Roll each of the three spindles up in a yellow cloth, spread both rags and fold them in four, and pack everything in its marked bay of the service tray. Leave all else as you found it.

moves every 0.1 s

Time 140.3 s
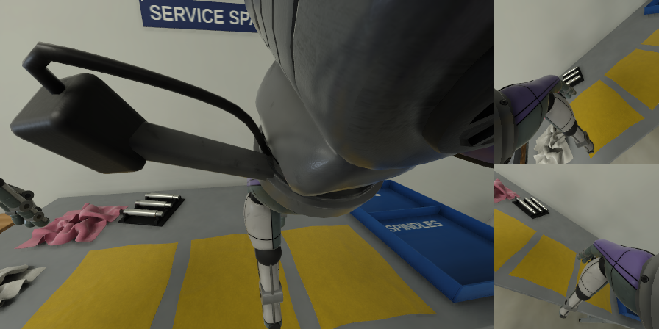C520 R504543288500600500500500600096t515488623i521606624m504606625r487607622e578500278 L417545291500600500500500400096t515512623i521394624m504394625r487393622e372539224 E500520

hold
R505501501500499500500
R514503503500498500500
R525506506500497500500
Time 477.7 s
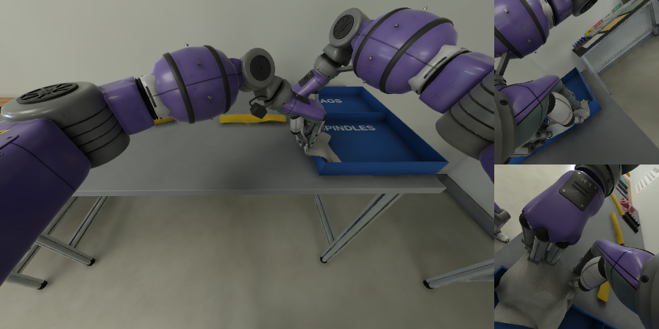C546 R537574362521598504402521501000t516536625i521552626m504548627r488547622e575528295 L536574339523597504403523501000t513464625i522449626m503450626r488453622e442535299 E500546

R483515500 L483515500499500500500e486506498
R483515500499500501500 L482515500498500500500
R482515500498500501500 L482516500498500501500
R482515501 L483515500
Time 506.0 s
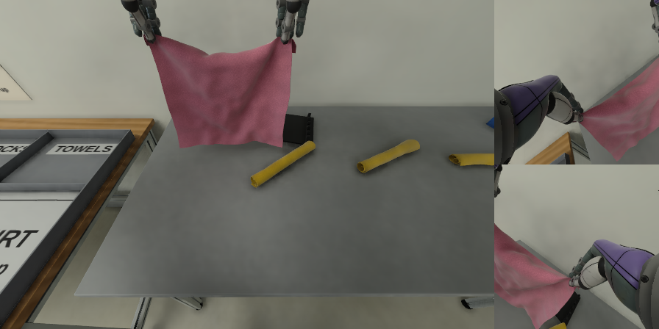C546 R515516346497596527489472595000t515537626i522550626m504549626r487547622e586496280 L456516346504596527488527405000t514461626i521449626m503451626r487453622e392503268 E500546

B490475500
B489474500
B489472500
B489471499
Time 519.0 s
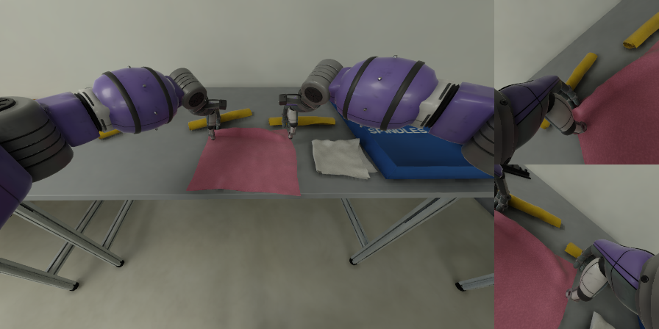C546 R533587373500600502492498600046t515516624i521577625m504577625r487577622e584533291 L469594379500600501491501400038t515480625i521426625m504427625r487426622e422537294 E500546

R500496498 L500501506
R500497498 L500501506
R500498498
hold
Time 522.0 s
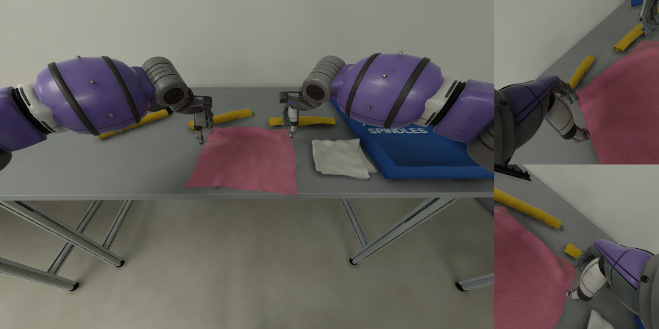C546 R533585372500600502492498600046t515516624i521577625m504577625r487577622e585532290 L465584365500600502486502401066t515494624i521413625m504413625r488412621e407533287 E500546

L499499498
hold
hold
R494500499500499500500
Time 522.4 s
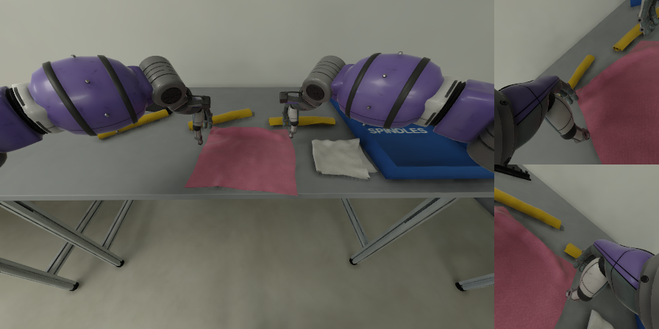C546 R533586372500600502492498600046t515516624i521577625m504577625r487577622e585532290 L464584364500600502486502401066t515494624i521413625m504413625r488412621e406533286 E500546

R488500498
R480501497499498500500
R475501496499497500500
R473501496499496500500
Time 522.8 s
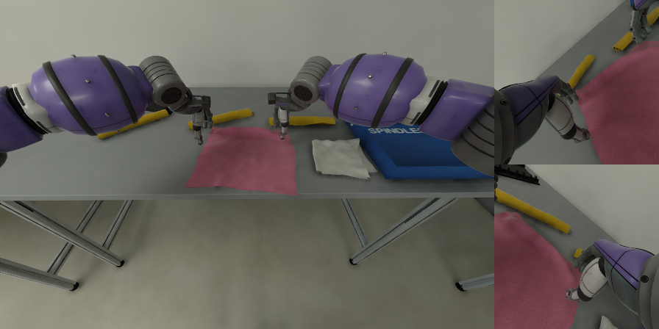C546 R525586371500600501489499599046t515516624i521577625m504577625r487577622e581532292 L464584364500600502486502401066t515494624i521413625m504413625r488412621e406533286 E500546

R473500496500496500500
R473500495500497500500
R473501495499497500500
R473504495499497500500
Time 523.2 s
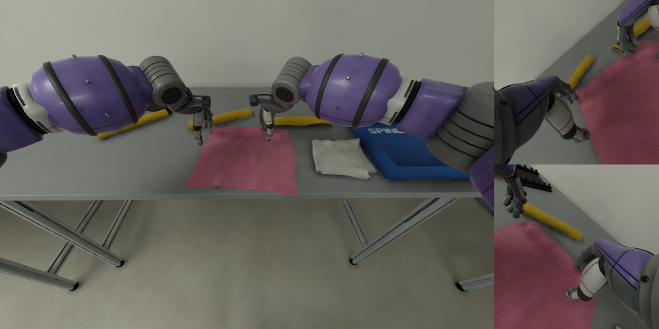C546 R512586369500600500483500599046t515516624i521577625m504577625r487577622e575533295 L464584364500600502486502401066t515494624i521413625m504413625r488412621e406533286 E500546

R475507495499497500500
R478511495499497500500
R482514496499498499500
R488515498
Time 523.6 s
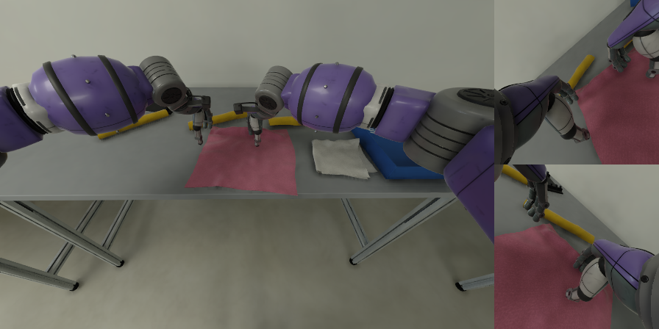C546 R504591367501600498480502598046t515516624i521577625m504577625r487577622e569535297 L464584364500600502486502401066t515494624i521413625m504413625r488412621e406533286 E500546

R495513499e498503501
R499508499
L500500499
hold
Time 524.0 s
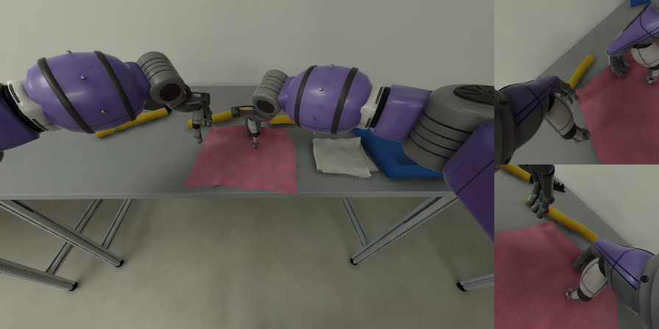C546 R503592366501600499480502598046t515516624i521577625m504577625r487577622e568535297 L464582364500600502486502401066t515494624i521413625m504413625r488412621e406533286 E500546

hold
hold
R500500493
R500500486
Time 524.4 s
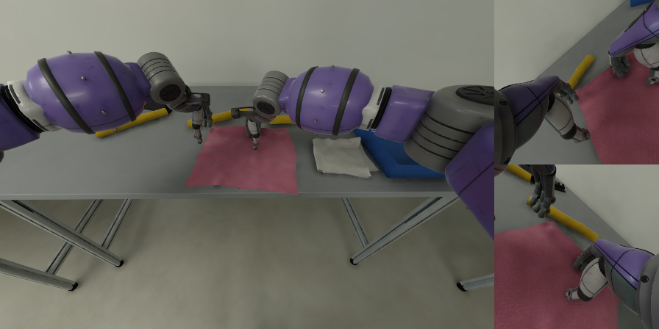C546 R503592364501600499480501598046t515516624i521577625m504577625r487577622e568535297 L464582364500600502486502401066t515494624i521413625m504413625r488412621e406533286 E500546

R500500483
R501500485
R500501490
hold
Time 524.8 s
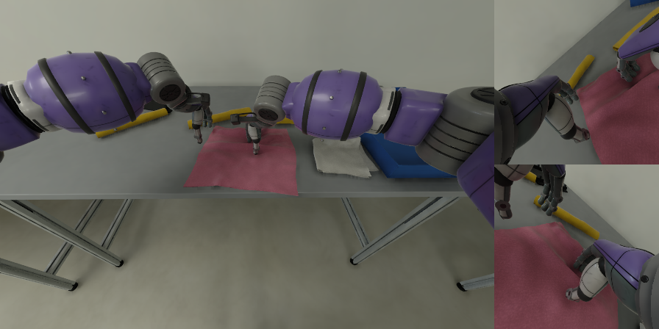C546 R503592359501600499480501598046t515516624i521577625m504577625r487577622e572535296 L464582364500600502486502401066t515494624i521413625m504413625r488412621e406533286 E500546

hold
R500500500
hold
R500499500 Lt500496500i500503500m500503500r500503500
R500495500 L500500499t500493500i500506500m500508500r500505500
R501490499501500501500 L500500497m500505500r500505500
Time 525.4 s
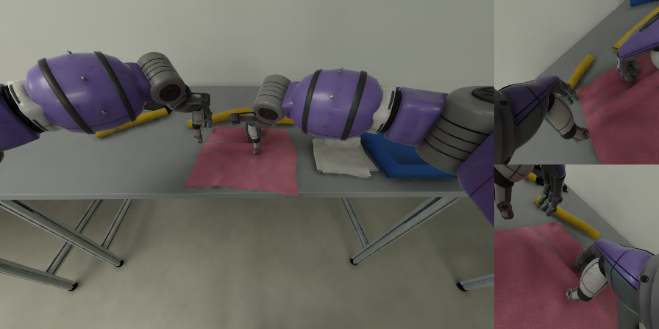C546 R503592359501600498480502598046t515516624i521577625m504577625r487577622e572534296 L464582363500600502486502401063t515492624i521414625m504414625r488413621e406533286 E500546

R504485498 L501500495t500495500i500505500m500505500r500505500
R509483496501502500500 L501500493t500500501i500501500m500501500r500505500
R515487494501504500500 L501500493t500496500i500502500m500502500r500505500
R521492492501506500500e517492493 L501501493t500498500i500502500m500502500r500502500
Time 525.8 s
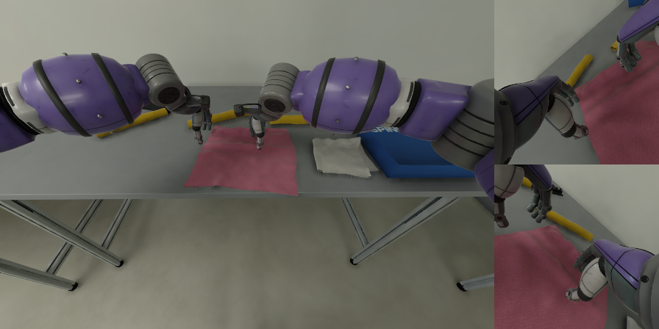C546 R506586358500600500482500598046t515516624i521577625m504577625r487577622e576532294 L465582361500600502486502401053t515487624i521419625m504420625r488420621e405533285 E500546

R524495492500507500500 L501501493m500501500r500501500
R524495492500507500500 L501501493t500494500i500504500m500503500
R523496492500507500500 L501502494t500499500i500501500m500501500
R524497491500507500500 L502502494t500495500i500503500m500502500
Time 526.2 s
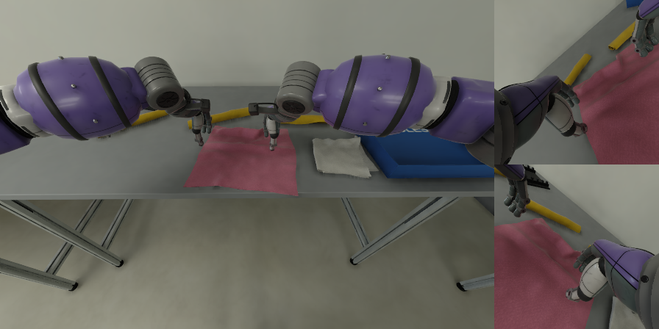C546 R517583354500600501493499600046t515516624i521577625m504577625r487577622e584530291 L465583358500600502486502401044t515482624i521423625m504423625r488422621e403533284 E500546

R525500491500508500500 L501502494t500502500i500499500m501500500
R524503492500508500500 L501503494
R520503494500506500500 L501503496i500499500
R514502496500504500500e509497494 L501502497t500501500
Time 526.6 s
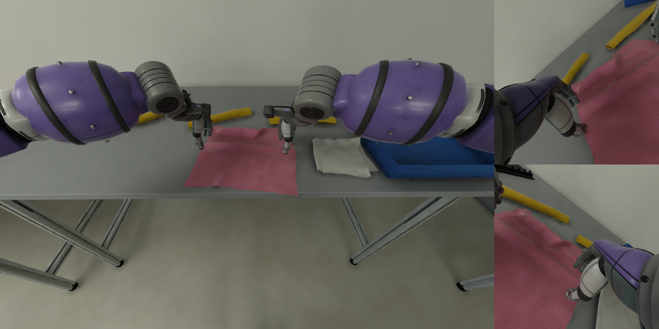C546 R526584351500600502503498600046t515516624i521577625m504577625r487577622e591531286 L466584356500600502486502401046t515484624i521422625m505423625r488422621e403534283 E500546

R507501498 Lm499500500
hold
R500500500
hold
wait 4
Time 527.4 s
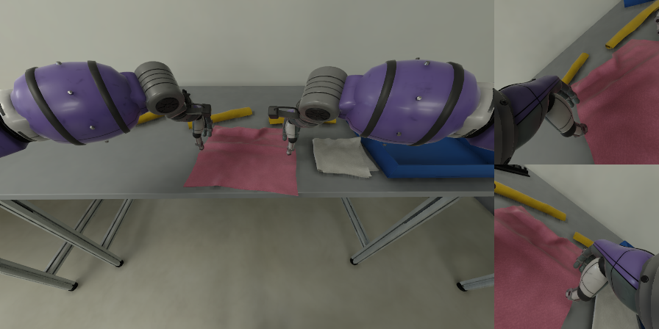C546 R528584350500600502505498600046t515516624i521577625m504577625r487577622e592530285 L466584355500600502486502401046t515484624i521423625m504423625r488422621e403534283 E500546

hold
R500500505 L501501504
R500500511 L502501508499499500500
R501501518499499500500 L504501513499498500500
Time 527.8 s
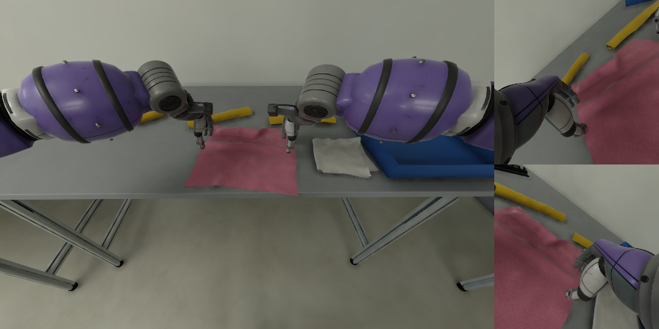C546 R528584353500600501505499600046t515516624i521577625m504577625r487577622e591530286 L466584358500600501487501401046t515484624i521423625m504423625r488422621e404534284 E500546

R501501523 L505500516500497500500
R501500525500498500500 L505500518501497500500
R501500525501498500500 L505500518501497500500
R500501524501498500500 L506500518500497500500e514497508
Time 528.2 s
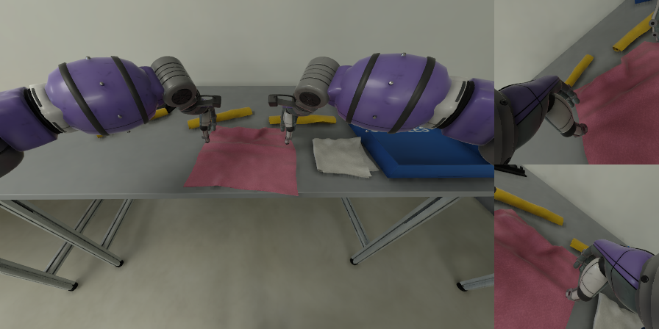C546 R529584364500600501502499600046t515516624i521577625m504577625r487577622e587531289 L469584365500600501491501400046t515484624i521423625m504423625r488422621e410534288 E500546

R501501525 L506501518500497500500
R501503524500499500500e485500508 L505503519500498500500
R501506522 L505507518500498500500
R501511518500499500500 L505512516500498500500
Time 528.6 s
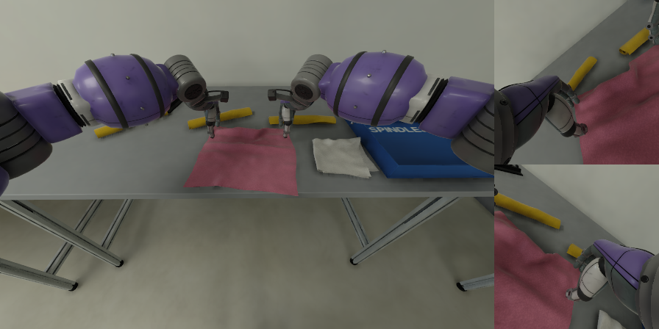C546 R529586374500600500501500600046t515516624i521577625m504577625r487577622e581532292 L471586373500600500495500400046t515484624i521423625m504423625r488422621e417534292 E500546

R501516513 L505516512500498500500
R500516507 L503515507
R500513502 L501513503
R500508500
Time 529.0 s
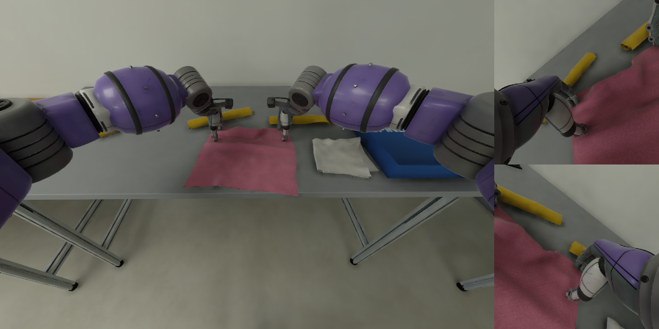C546 R529592376500600500500500600046t515516624i521577625m504577625r487577622e578535294 L472592376500600500496500400046t515484624i521423625m504423625r488422621e421538294 E500546

L500502500
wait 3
Rt501501500 Lm501500500
R501500501m500501500 L498501500
R502500503 L495501500
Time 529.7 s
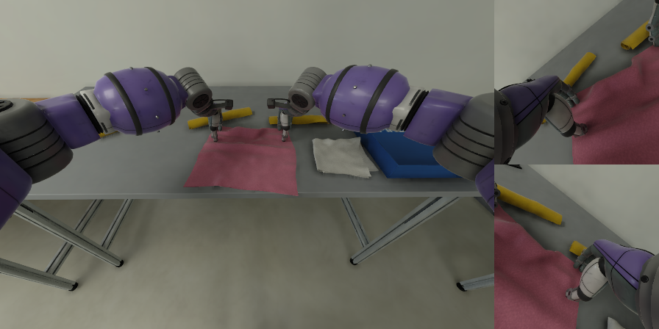C546 R529592376500600501500499600046t515516624i521577625m504577625r487577622e578536294 L472592376500600501496501400046t515484624i521423625m504423625r488422621e421538294 E500546

R502500504 L493501501
R502501504 L492500502
R503501505 L491500502
R503500505 L492501501m499499500
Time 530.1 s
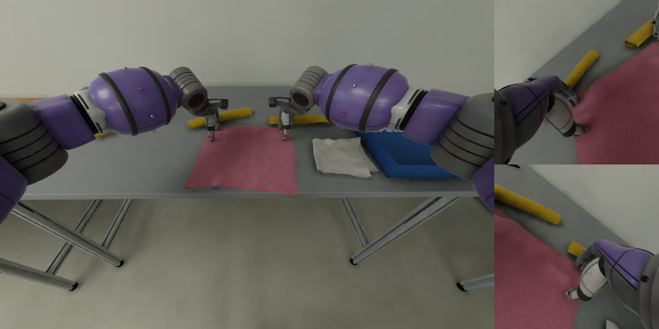C546 R530592378500600500500500600046t516516624i521577625m504578625r487577622e577536294 L469592376500600501496501400046t515484624i521423625m505423625r488422621e419538293 E500546

R502500504t499500500 L494501501
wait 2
Rm500499500
hold
R501498500t500505500i500495500m500495500r500496500 L500498500t499495500i500505500m500504500r500505500
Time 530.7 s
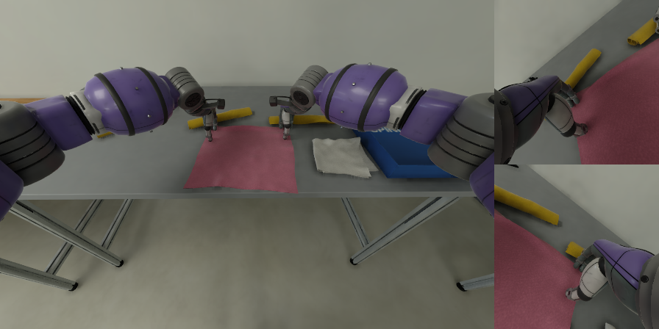C546 R531592379500600500500500600045t515516624i521577625m504577625r487577622e576536294 L467592376500600501496501400046t515484624i521423625m504423625r488422621e418538293 E500546

R500493499t500501500i500499500m500501500r500494500 L500493499
R499487496t500505500i500497500m500499500 L500487497t500496500m500504500
R499484490t500509498i500495499m500498499r500496500 L500483492500502500500t501497500m500501500r500505500
R499485483501501500500t500501500i500498500m500498500r500501500e513488495 L500484487501503500500t500499500m500501500r500501500
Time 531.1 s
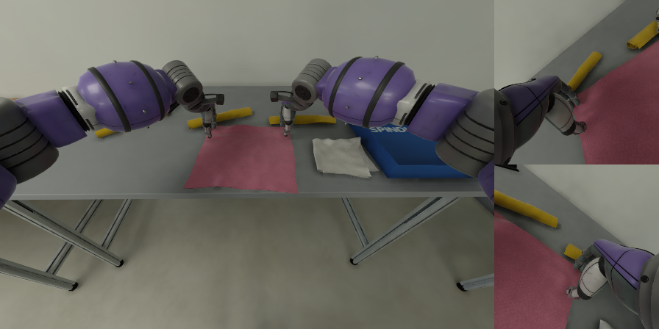C546 R531588377500600501500499600037t515522624i521573625m504575625r487571622e578534293 L467588374500600501495501400037t515479624i521427625m504427625r488427621e417536292 E500546

R498488479t500501500i500499500 L500487484501503500500t500498500i500502500r499505500e485491493
R497491476t500503500i500498500m500499500 L499492482500502500500t500501500i500501500r499499500e486492493
R497496475t500499500i499500500m500500501 L499496481
R497498474i500501500m500498500 L499499480t500501500i500499500r500497500
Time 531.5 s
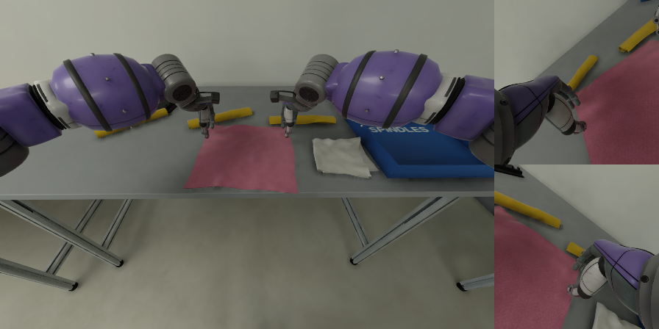C546 R530584367500600502501498600032t515525624i521571625m504574625r487573622e585530290 L467584367500600502492502400035t515479624i521429625m504427625r487429621e411534289 E500546

R497501474 L498501480
R497501474 L498502480
R498504475 L499504481
R498506479 L500506483
